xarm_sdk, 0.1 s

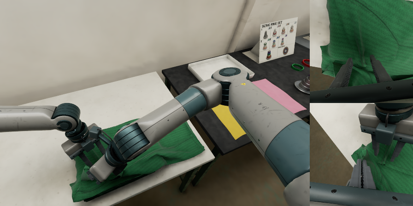R 298 210 185, -6 59 -81, 84 -41 -36, 3. L 377 235 101, -15 -16 -97, 72 -70 0, 51. Base. Head 0 48. Camera 134 3 736, 67 0 -75, 0 -100 0
right.set_servo_cartesian([297.8, 210.5, 185.5, -155.8, -27.8, 52.3])
right.set_gripper_position(19)
left.set_servo_cartesian([377.1, 235.0, 101.5, 179.9, 12.9, 45.7])
left.set_gripper_position(342)
base.move(0.0, 0.0, 0.0)
head.move(0.0, 48.0)

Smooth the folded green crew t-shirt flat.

right.set_servo_cartesian([297.8, 210.5, 185.4, -155.7, -27.8, 52.2])
right.set_gripper_position(8)
left.set_servo_cartesian([398.1, 248.0, 128.1, 179.8, 11.3, 42.1])
base.move(-0.1, 0.1, 0.0)
